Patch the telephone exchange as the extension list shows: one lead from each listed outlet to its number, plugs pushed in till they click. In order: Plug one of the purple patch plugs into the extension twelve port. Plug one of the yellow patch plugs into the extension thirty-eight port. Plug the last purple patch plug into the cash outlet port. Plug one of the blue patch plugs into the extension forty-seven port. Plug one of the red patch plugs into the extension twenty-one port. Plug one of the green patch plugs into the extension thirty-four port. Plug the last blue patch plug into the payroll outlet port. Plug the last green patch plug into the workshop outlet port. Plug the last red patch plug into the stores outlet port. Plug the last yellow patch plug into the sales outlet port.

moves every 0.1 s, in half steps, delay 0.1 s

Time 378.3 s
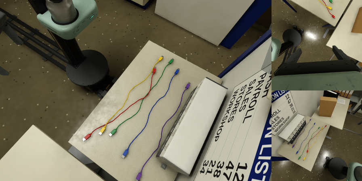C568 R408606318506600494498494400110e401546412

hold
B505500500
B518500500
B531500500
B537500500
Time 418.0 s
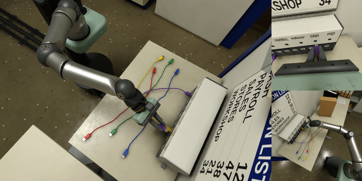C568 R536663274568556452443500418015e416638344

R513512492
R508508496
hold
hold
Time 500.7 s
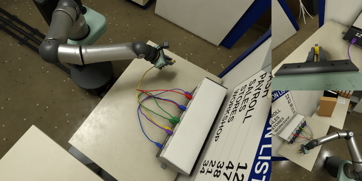C568 R556674363578562513517500401015e421631346

R521470441500536500500
R521468441500536500500
R521472441500536500500
R521472441500536500500
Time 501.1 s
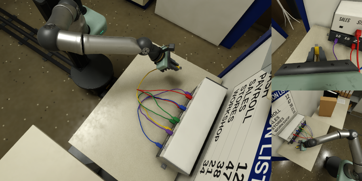C568 R561667350578561492489501401015e425619352

R521474444497534500500
R522478447497532500500
R523488452500530500500
R524498458500526500500
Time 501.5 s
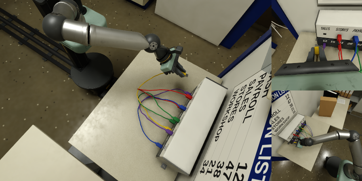C568 R566662337574561472464500407015e433611357

R524508463500522500500
R524514471498518499500e536518504
R523516479498512499500
R517516487500508500500
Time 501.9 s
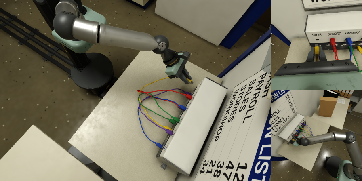C568 R571663329568561460449500414015e442613360

R510512493
R506508495
hold
hold
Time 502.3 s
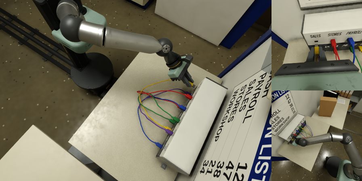C568 R574666327567561457446500416015e446616360

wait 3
R503500500499502502500
R506500499
R507498498500502503500
R508498496
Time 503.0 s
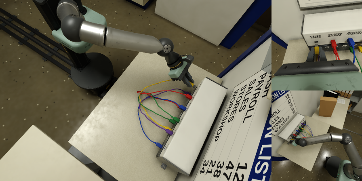C568 R574666326566561456445499416015e447616360

R511500496
R508500493
R506500495
R508498496
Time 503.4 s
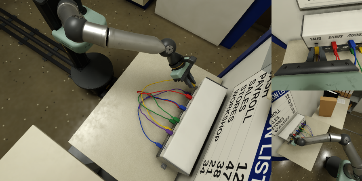C568 R576666325565562456445499417015e449617360

R511500496
R512502494
R510502493
R510502493
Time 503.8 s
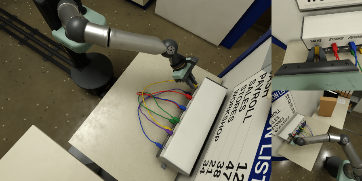C568 R578665324565562456445499417015e451618361

R513502492
R514502491
R516502489
hold
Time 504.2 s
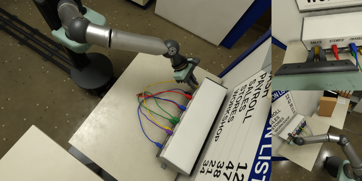C568 R579665323565563457445499417015e452619361

hold
R505502496
R501502498
R500502500
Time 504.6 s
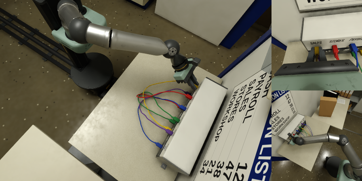C568 R579665323565563457445499417015e452619361

R497502500
hold
hold
hold
